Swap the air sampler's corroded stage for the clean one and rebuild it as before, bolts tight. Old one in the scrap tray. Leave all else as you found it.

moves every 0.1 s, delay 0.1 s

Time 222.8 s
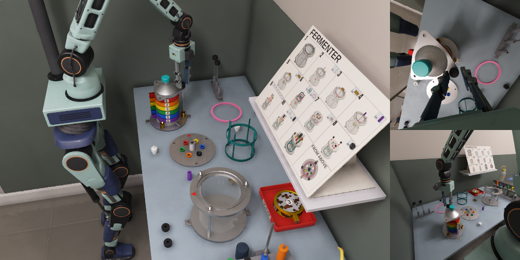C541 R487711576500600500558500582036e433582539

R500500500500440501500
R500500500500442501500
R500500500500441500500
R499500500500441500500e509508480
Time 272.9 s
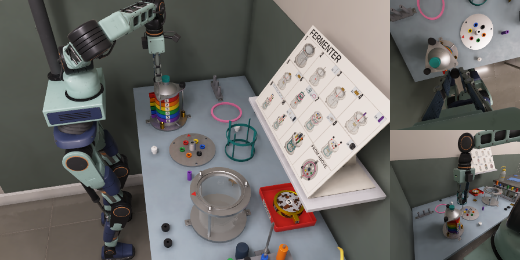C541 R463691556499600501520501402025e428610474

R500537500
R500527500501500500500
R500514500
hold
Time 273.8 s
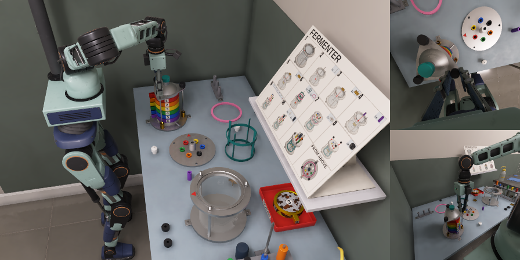C541 R463707556500600502520502402025e433615474

R500509500
hold
R500503500500500499500
hold
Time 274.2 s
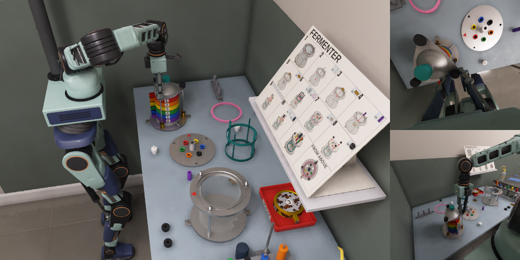C541 R463710556499600502520502402025e435615475

hold
R501503500500521500500
R501503500500543500500
R501502500499554499500
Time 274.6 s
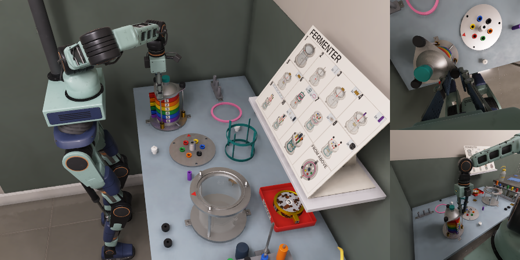C541 R463710556500600502509502400025e434613476

R501502500499559499500e488470519
R501502500500560499500
R501501501500561500500
R502501501499560500500
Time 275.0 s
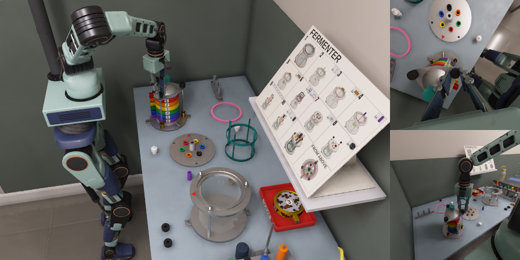C541 R463710555501600502431502427025e428601483

R502501501500560499500
R503500501500560499500e486472535
R503500501499560499500
R503500501499560499500
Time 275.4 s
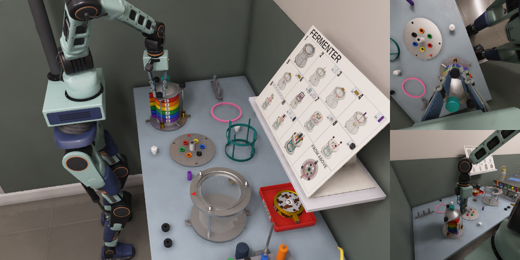C541 R463710556501600501400501508025e422588496

R504499500500561499500
R504499500500561499500e487482537
R504498500499560499500e490486534
R504498500499560499500e490488533
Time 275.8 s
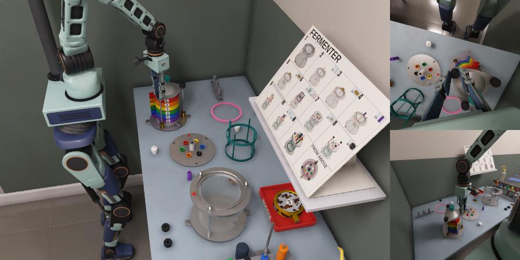C541 R463710556500600499444501583025e417579513

R504498499499561499500e490490531
R504497499499560498500e491492527
R504497499499560498500e492494523
R504496499499560499500e493495520
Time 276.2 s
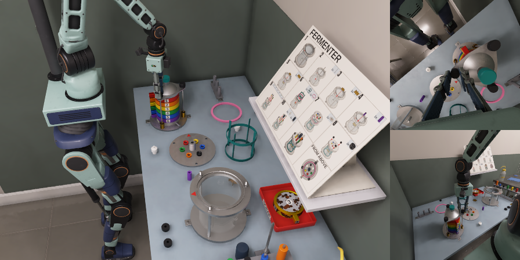C541 R463710556499600500529501596025e413575524

R504496498498560499500e493496517
R504495498498560499500e493497514
R503495498499560499500
R503494498499561500500
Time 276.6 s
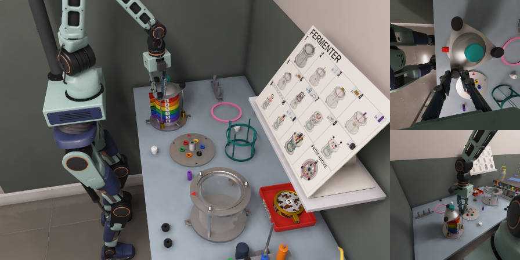C541 R463710556499600500592501538025e412574530

R503494498499560500500
R503493498499556500500
R502493499499551500500
R502493499499532500500
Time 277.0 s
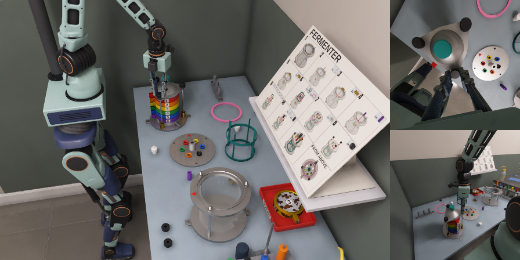C541 R463710556499600501589502454025e410573534

hold
hold
hold
R502493499500499499510
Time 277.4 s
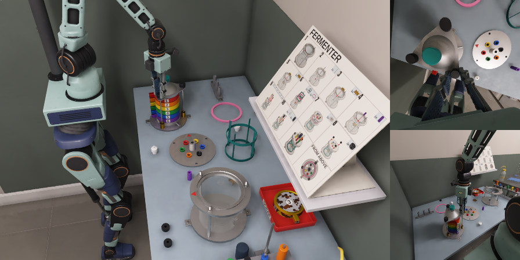C541 R463710556499600501573502431025e410573535

R502493499500494499500
R501495499499476500500
R500500500500457500500e502501494
R501501500500446500500
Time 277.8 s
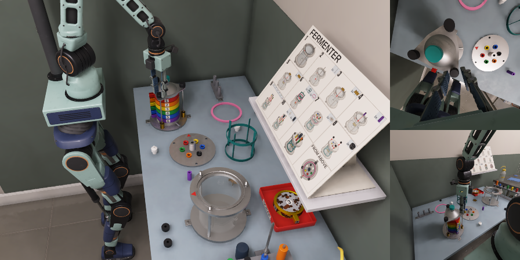C541 R463708555499600501583501444036e409573535

R500501499500442500500
R500501500501441500500
R500501501501441500500e501501491
R499501500501441499500
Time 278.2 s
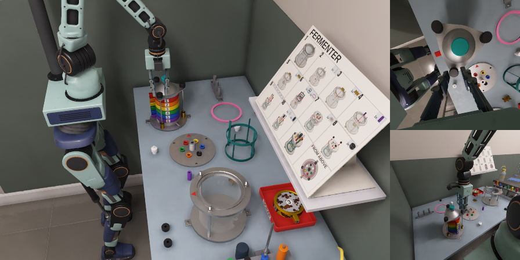C541 R464709555499600501597501525036e410573532

R499501500500440500500e503502486
R500500500500440500500
R501500500500441500500e506504481
R500501500500441500500
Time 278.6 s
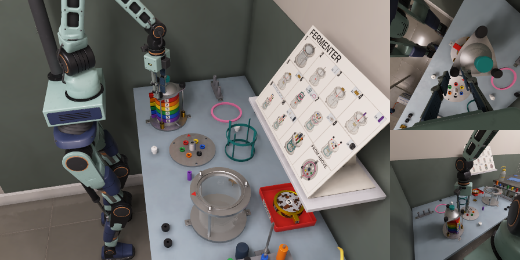C541 R464709555500600500542500591036e411574527

R499501500501440500500
R500501500501441500500e510510469
R500501499500441500500
R500501500500441500500e514516464
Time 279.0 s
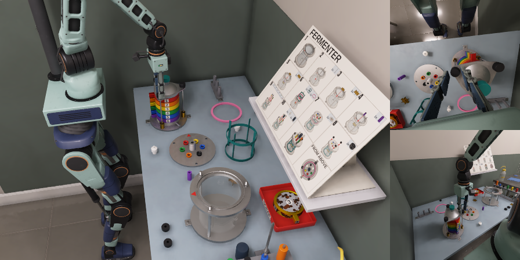C541 R463709556500600501455499589036e415577516

R500501500500441500500
R500501500500441500500
R500501500500441500500
R500501500500441500500e516528466
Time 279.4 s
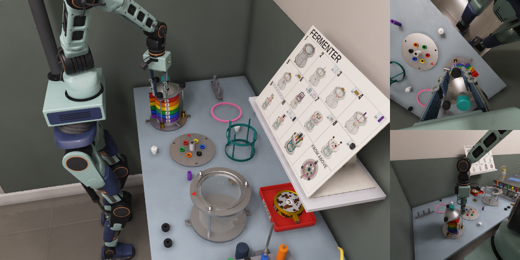C541 R464710555500600500402500521036e421585501

R500501500500441500500
R500501500500441500500
R499500500500442500500
R499500500500443500500e514530478
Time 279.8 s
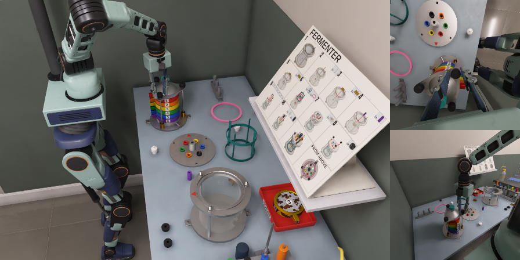C541 R464710555500600500422501437036e427597487

R500501500500450500464
R500501501500468500500
R500500500499491500500
R500500500499521500500
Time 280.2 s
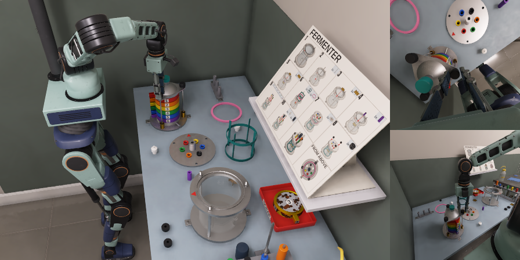C541 R464710555501600501482501402027e432608479

R500500499500545500500
R500500500500556500500e488474519
R500500500500559500500
R500500500500560500500
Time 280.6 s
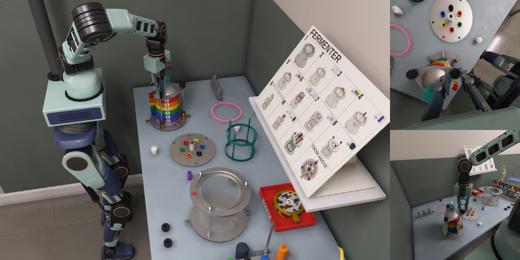C541 R463710555500600500435500424025e429600485

R501500501499559500500
R501500501499560499500e486473533
R502499501500560499500
R502499501500559499500
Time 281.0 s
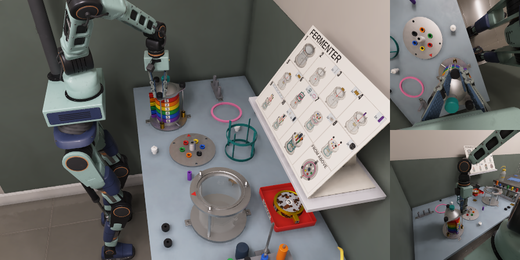C541 R463710555500600500400500504025e422588497

R503499501499560499500
R503499501500559499500
R504499501500560499500e489485535
R504499500499559499500e491488531
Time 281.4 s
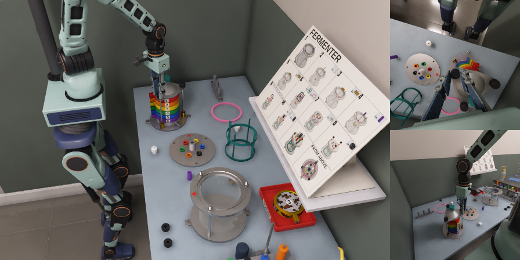C541 R462710555500600501441499581025e416579513

R505499500499559499500e491491529
R505499499499560499500e492493526
R505499499499560499500e493494523
R505499498499560499500e494495520
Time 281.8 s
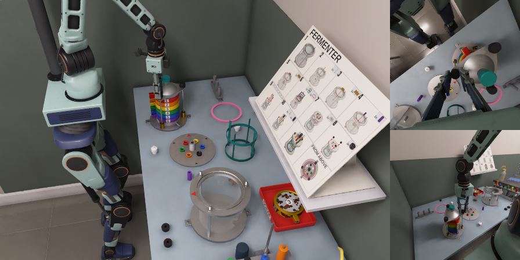C541 R462710556499600501525499597025e413575524

R505499498499560499500e495496516
R504498498498559499500e496497513
R504498497498559499500
R504498497499559500500
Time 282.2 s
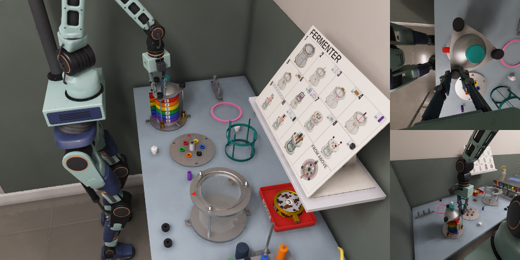C541 R463710556500600501591500541025e411574531

R503498497499559500500
R503498497499558500500
R502498497499553500500
R502498497499533500500
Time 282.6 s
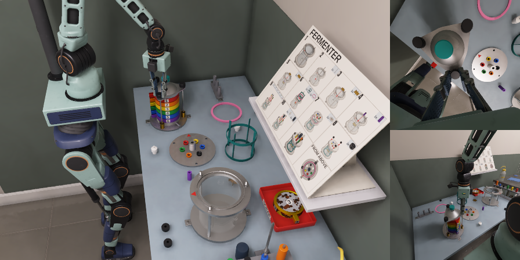C541 R463711556501600501589500455025e410573535

R501498497499511500500
R501498497499502500500
hold
hold
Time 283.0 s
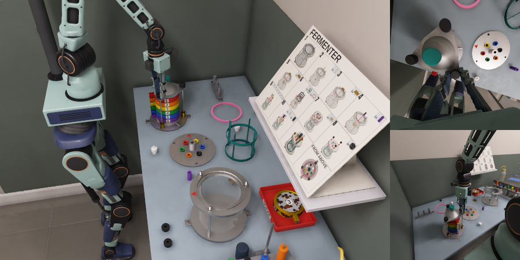C541 R463711556501600501572500430025e410573536

R501498497499498500510
R501498497499493500500
R501499498499475501500
R499500500499456501500e503502493
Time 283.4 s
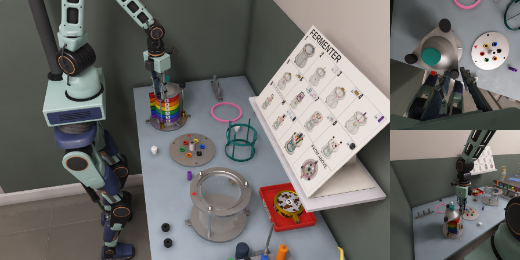C541 R464710555501600501574500433036e410573536

R499501501500445500500
R499500500500441500500
R500500500500440500500
R500500500500441500500e503501490
